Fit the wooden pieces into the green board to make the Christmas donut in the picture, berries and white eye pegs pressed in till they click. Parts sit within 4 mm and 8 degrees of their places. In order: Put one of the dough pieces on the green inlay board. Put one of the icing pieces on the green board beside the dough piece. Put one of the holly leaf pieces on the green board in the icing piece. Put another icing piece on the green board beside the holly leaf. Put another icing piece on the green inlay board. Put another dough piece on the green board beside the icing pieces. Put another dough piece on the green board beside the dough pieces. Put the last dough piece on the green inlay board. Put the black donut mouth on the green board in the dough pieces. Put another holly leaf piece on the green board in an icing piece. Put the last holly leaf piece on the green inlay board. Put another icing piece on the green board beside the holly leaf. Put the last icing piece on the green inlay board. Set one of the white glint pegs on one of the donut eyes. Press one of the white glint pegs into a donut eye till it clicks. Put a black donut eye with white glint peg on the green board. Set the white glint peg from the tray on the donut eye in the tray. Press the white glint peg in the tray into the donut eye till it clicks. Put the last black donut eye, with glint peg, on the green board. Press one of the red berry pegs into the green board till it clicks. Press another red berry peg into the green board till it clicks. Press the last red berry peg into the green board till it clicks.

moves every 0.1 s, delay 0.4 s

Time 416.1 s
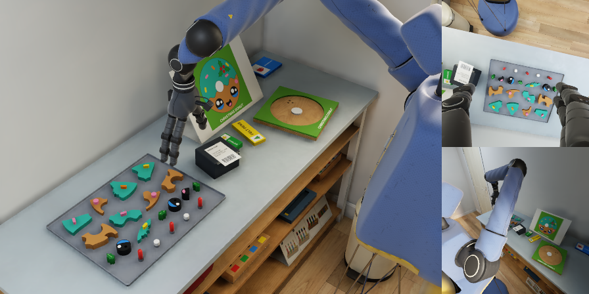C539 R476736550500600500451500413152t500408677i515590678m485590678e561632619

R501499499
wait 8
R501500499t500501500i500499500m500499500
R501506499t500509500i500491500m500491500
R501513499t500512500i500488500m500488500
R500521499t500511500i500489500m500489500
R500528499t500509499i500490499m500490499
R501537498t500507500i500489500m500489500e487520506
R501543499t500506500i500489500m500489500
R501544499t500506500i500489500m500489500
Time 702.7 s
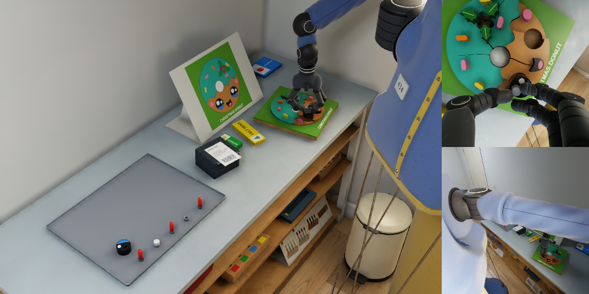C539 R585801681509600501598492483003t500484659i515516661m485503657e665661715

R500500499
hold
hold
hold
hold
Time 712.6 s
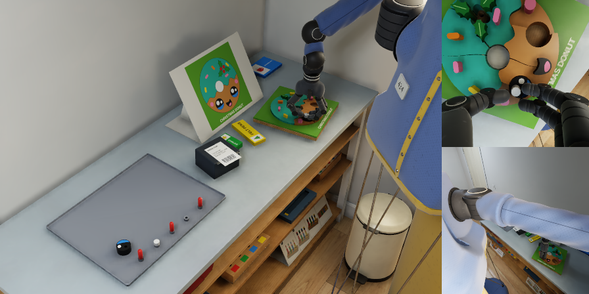C539 R586809681500600503598501482016t500479658i515519660m485517659e672665713

R490489479t500498500i500502500m500503500e483503504
R482491467e468505510
R477494459500500499500t500498500e452506514
R473496453e439506516
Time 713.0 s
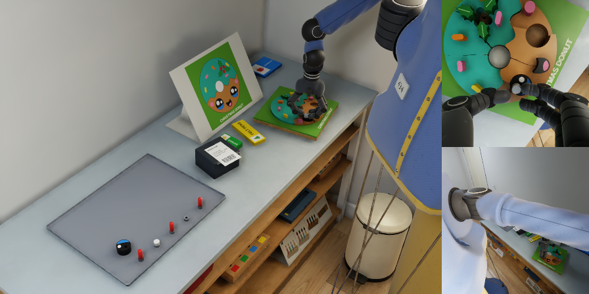C539 R585805680500600503598501482016t500480658i515519660m485518660e672664713

R472497449499499499500e430508513
R473497450e426506509
R475498452e424505505
R476498454499500499500e421499500
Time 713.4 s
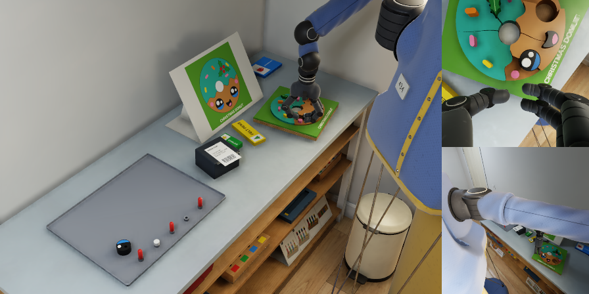C539 R576803664500600503598500482020t500478659i515521660m485521660e653666718

R477500455e422500496
R477498457
R479500459500499499500
R479498459
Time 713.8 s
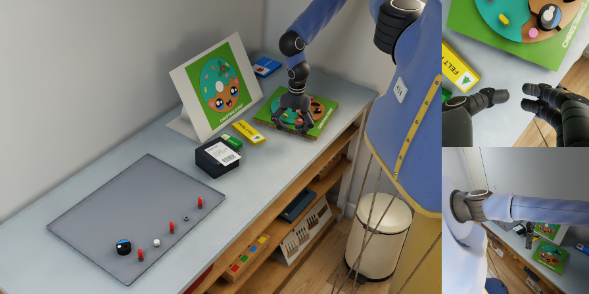C539 R565803644501600503599499483020t500478659i515521660m485521660e620668721

R478498459499500499500
R476498458e438503477
R473499456e439507474
R471499453499500499500e436506467
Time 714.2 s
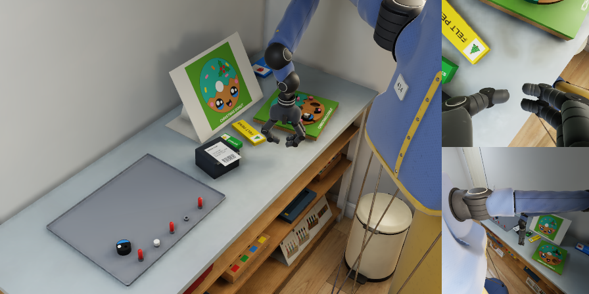C539 R555803627502600503599499483020t500478659i515521660m485521660e584666715

R468499452
R465498451
R463498449499499500500
R460498448e447500454
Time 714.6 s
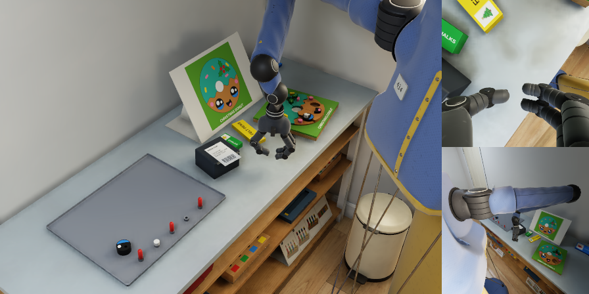C539 R544803609503600502599497483020t500478659i515521660m485521660e554668702

R458499449499500499500e452499454
R456499449e456498454
R454499450
R453498451499499500500
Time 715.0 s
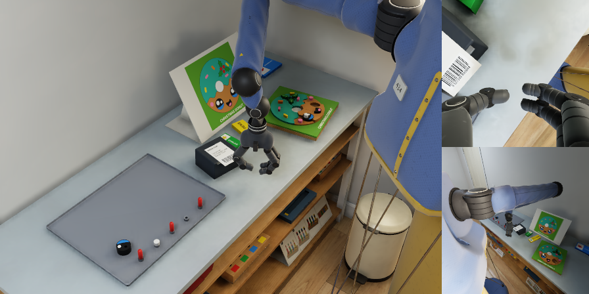C539 R527803588504600501599497484020t500478659i515521660m485521660e528669683

R452498453
R451498454e472498457
R450498455e474498456
R449498455499500500500e476499455
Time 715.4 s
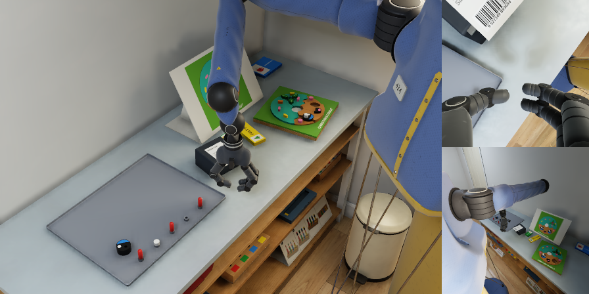C539 R508803567505600501599495484020t500478659i515521660m485521660e510669662

R450499456
R448498455
R451499458
R454499460499499500500e484500454
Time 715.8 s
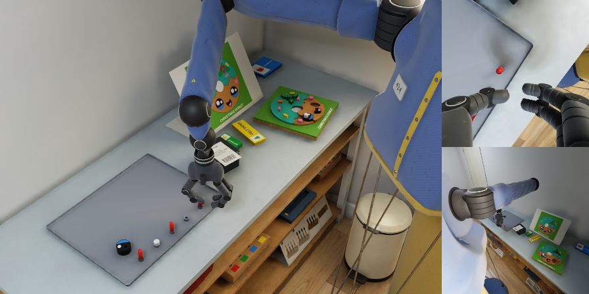C539 R486803549506600500599494484020t500478659i515521660m485521660e498668643

R460499465e485494454
R465499469e489496460
R475501477e493501470
R483501485e495505479
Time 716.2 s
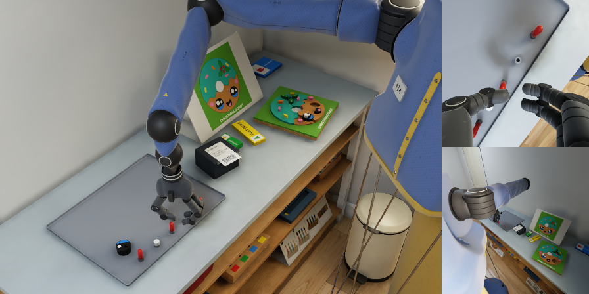C539 R465803531508600499599492485020t500478659i515521660m485521660e490669622

R491501492
hold
hold
hold
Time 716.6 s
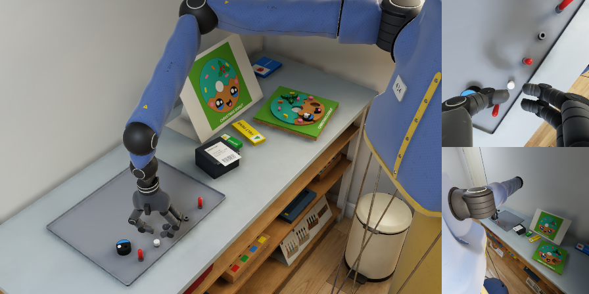C539 R452803521508600499599492485020t500478659i515521660m485521660e486668609

hold
hold
hold
R503499500
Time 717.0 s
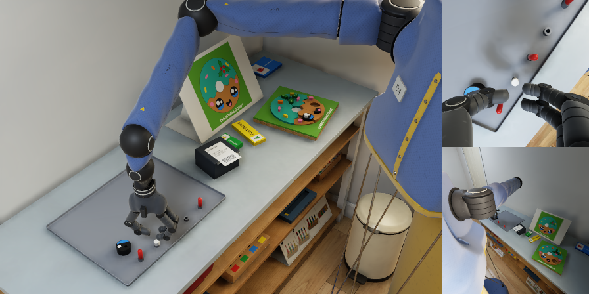C539 R451804520507600499599493485020t500478659i515521660m485521660e486668608

hold
hold
hold
hold
hold
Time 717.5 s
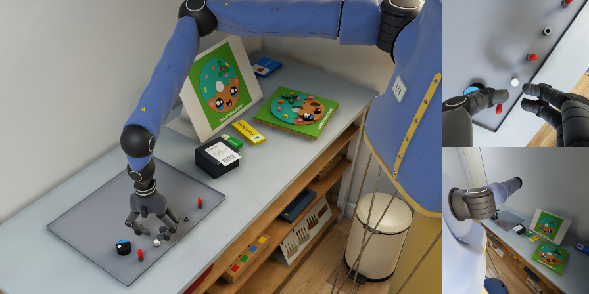C539 R452804520507600499599493485020t500478659i515521660m485521660e486668608

hold
R501505499
R501512500
R501516500
R501516500
R501513499
R502511500
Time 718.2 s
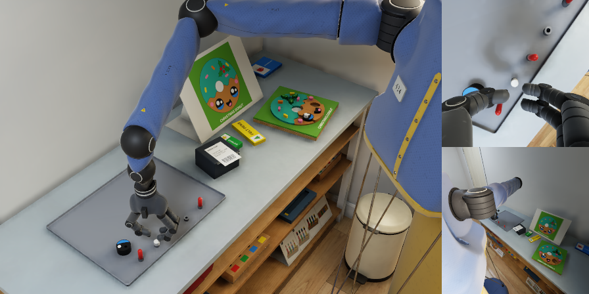C539 R452807520507600499599493485020t500478659i515521660m485521660e486670608

R501508499
R501508499
R501504499
hold
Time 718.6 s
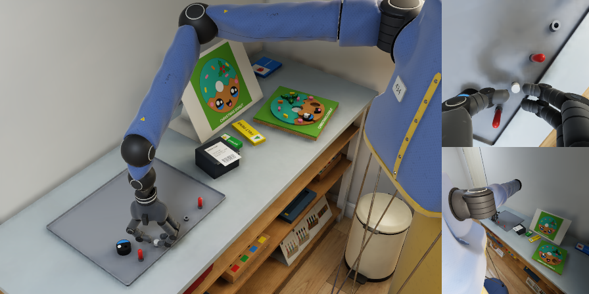C539 R452813520507600499599493485020t500478659i515521660m485521660e486674607

hold
Rt500505500i500495500m500496500
Rt500506500m500495500
Ri500495500m500495500
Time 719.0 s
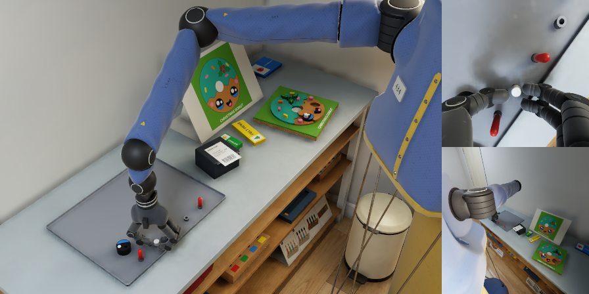C539 R452815520507600499599493485020t500478659i515521660m485521660e486676606

Rt500504500i500494500m500495500
Rt500498500i500499499m500495500
Ri500500499m500495500
Rm500495500
Rm500495500
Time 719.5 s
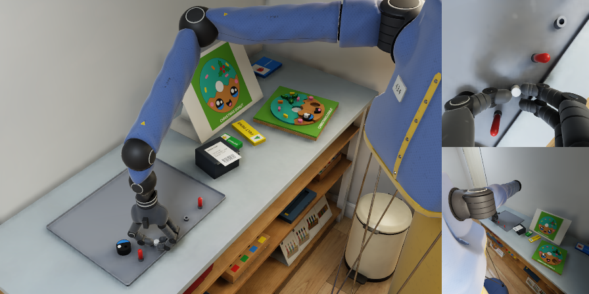C539 R452815520507600499599493485011t500483659i515517661m485516660e486676606

Rt500501500i500499500m500500499
Rt500503499i500498499m500500499
Ri500497499
R501496499i500498499
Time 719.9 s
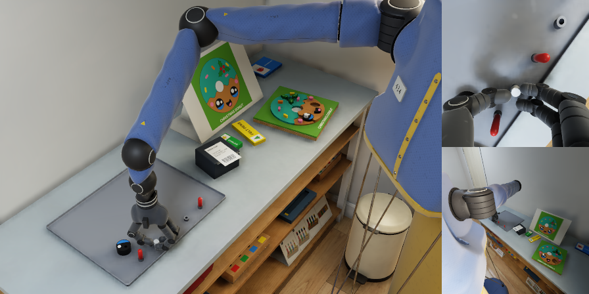C539 R452815520507600499599493485010t500481659i515517660m485510660e486676606

R501492499t500502499i500497499m500499500
R501488500
R501486500
R501485499t500502499
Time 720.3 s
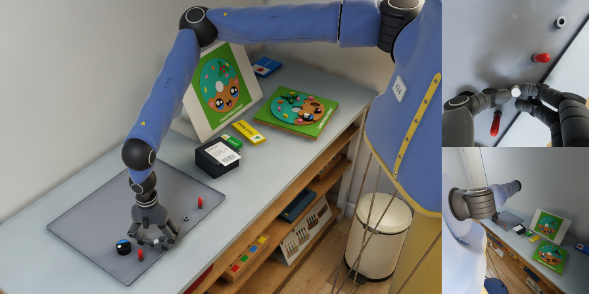C539 R452815520507600499599493485008t500482658i515516660m485510659e486675606

R501487499
R501492500t500503499i500497499m500499500
hold
hold
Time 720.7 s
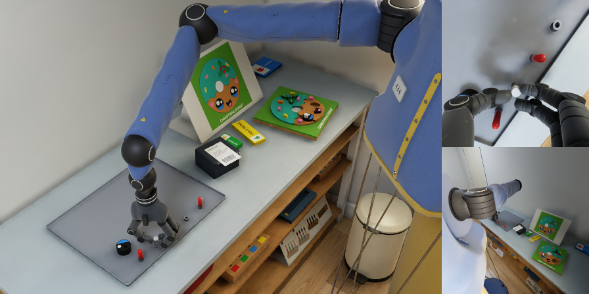C539 R452811520507600499599493485007t500483658i515516660m485509659e486673608

Ri500496499
R501497499t500503499i500495498m500499500
R500492499e499495497
R497486498
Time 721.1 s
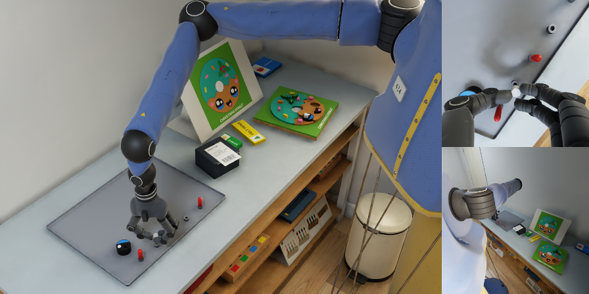C539 R452808520507600499599493485006t500483658i515516660m485508659e486672608

R492484496500498500500
R486485495500494500500
R478489493500489500500
R473493491500486500500t500504499m500499500
R471496491501485500500t500504498i500494497m500499499
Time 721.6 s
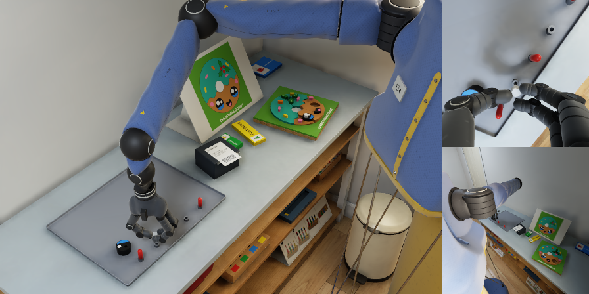C539 R450805520507600499599493486006t500483659i515516660m485507659e486668607

R473498491501485501500t500505498
R478500493500487501500i500493497m500499499
R483501495500490501500
R488503497
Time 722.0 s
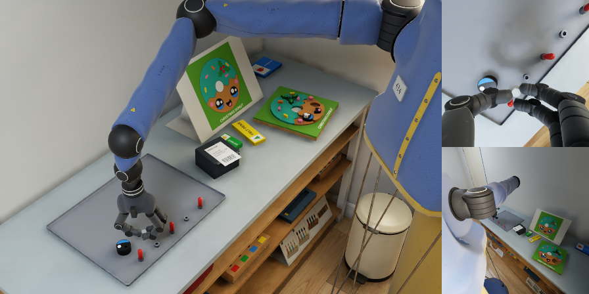C539 R440802517508600500600492502005t500484659i515516661m485507659e484666598

R492505497
R496504498500500501500
hold
hold
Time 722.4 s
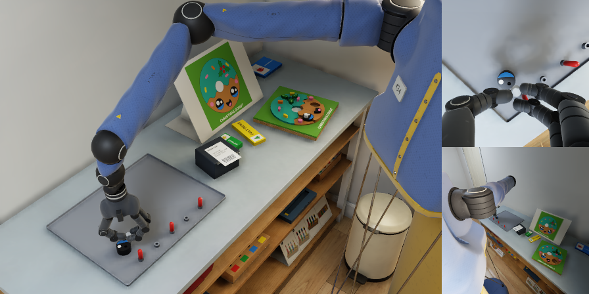C539 R431802515508600501598492519005t500484659i515516661m485506658e484666590

hold
hold
hold
hold
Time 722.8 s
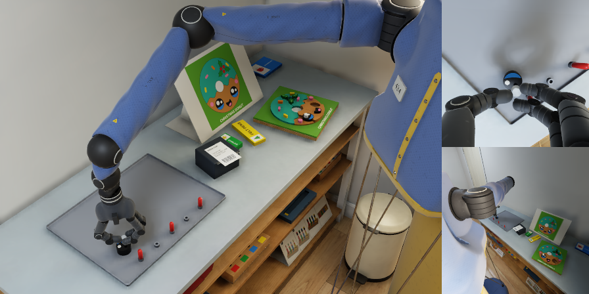C539 R429804514507600501598493519005t500484659i515516661m485506658e484667589

hold
R502504499500498500500
R503509499500496500500
R503511499500495500500
R502509499500496500500e501505492
R502506500
R501503499
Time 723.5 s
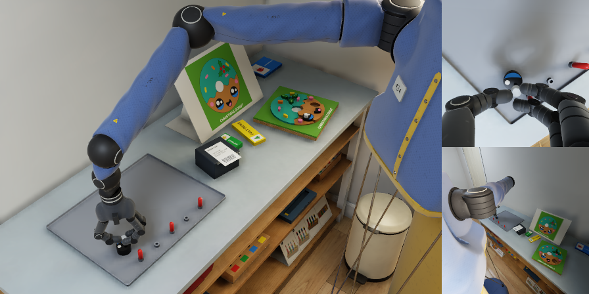C539 R429805514507600501598493521005t500484659i515516661m485506658e484668588

R502503500
R502503500
hold
hold
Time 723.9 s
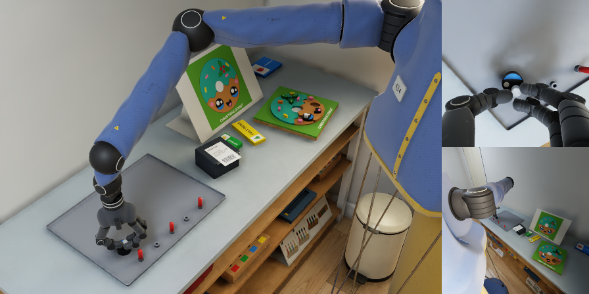C539 R430809514507600502596493525005t500484659i515516661m485506658e484669586

hold
R502498500t500503498i500494497
R502496500t500502499m500501501
hold
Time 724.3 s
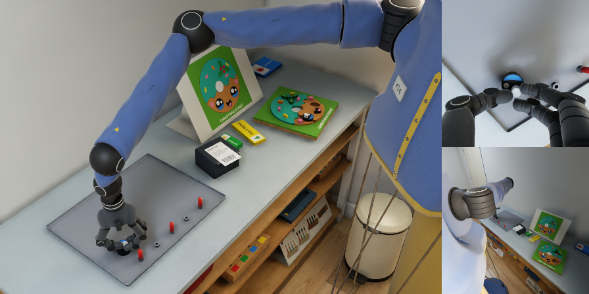C539 R429810514507600502596493525005t500484659i515516661m485506658e484669586

R501497499t500502499i500496498
Rt500501500i500499500m500500499
Rt500499500i500501500m500500499
Rt500498500i500502500m500502499
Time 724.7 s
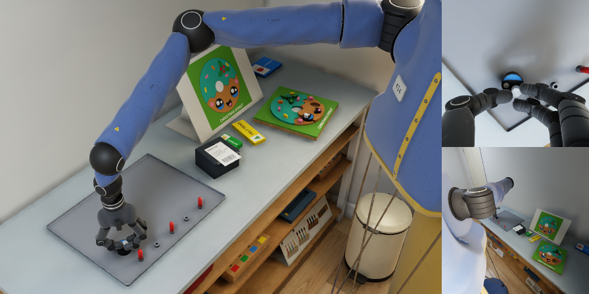C539 R430810514507600502596493525005t500484659i515516661m485507659e484669587

Rt500496500i500504500m500504500
Rt500496500i500504500m500505501
Rm500506501
Rt500499499i500499499m500508501
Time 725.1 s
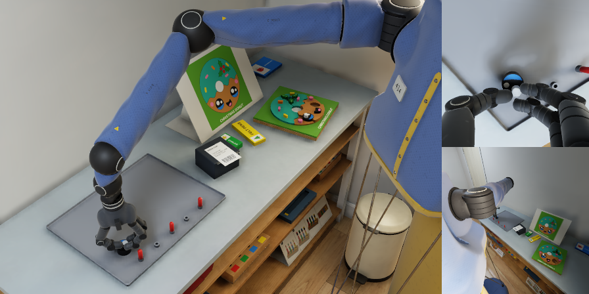C539 R430810514507600502596493525007t500483659i515518661m485507658e484669586

Rt500501499
Rm500505501
R502498500
R502494500
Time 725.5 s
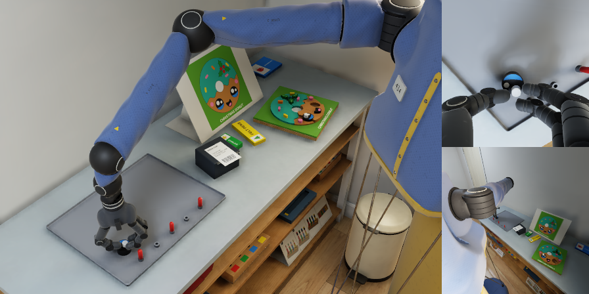C539 R430810514507600502596493525016t500479659i515521661m485513659e484669586

R501489500
R501486499
R501487499
R501491499
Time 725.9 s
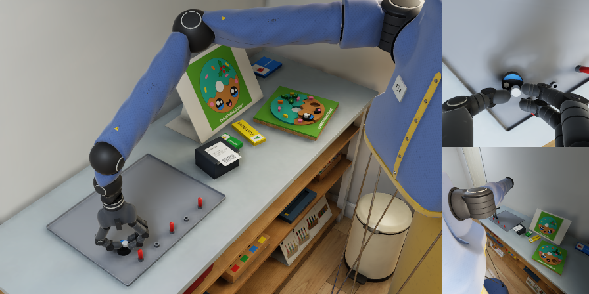C539 R430809514507600502596493525016t500480658i515519660m485518660e484669587

hold
hold
R506500503500500499500
R511501507501500498500t500502499i500498499m500499499
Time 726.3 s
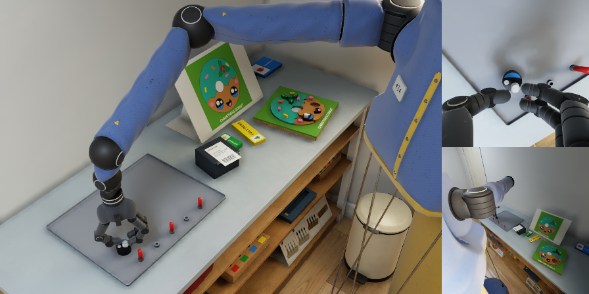C539 R430805514507600502597493525016t500480658i515519660m485518660e483666588

R511503508t500501501i500498500m500499501
R509505505500500499500t500502500i500498500m500499500
R505507502500500499500t500504499i500497499m500497499
R502507500t500501500i500499500m500499500
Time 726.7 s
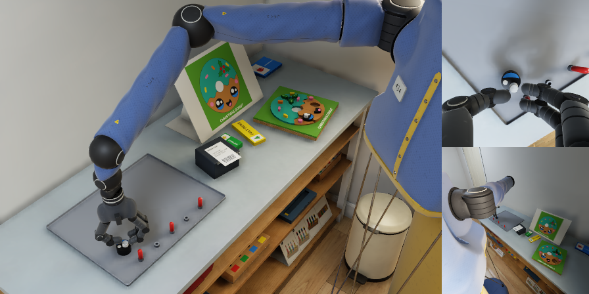C539 R432805516508600502596491525016t500480658i515519660m485518660e484666589

R501507499t500499501
R501508500t500497502m500501501
R501509500t500496503
R502510500t500495504
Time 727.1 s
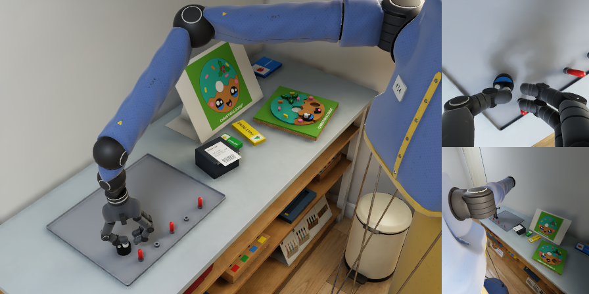C539 R433808517510600502596490525009t500484657i515516659m485516659e484668590

R503509499
Rt500494506
Rt500493507
Rt500492507
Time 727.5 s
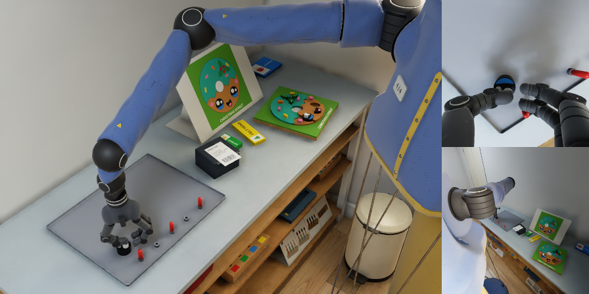C539 R433810517509600502596491525009t500485655i515516660m485517660e484669589

Rt500492508
R502502499t500491508
R502497500t500490509
R503492500
R503488499t500487506i500504500m500504500
R501486498500498500500t500489503
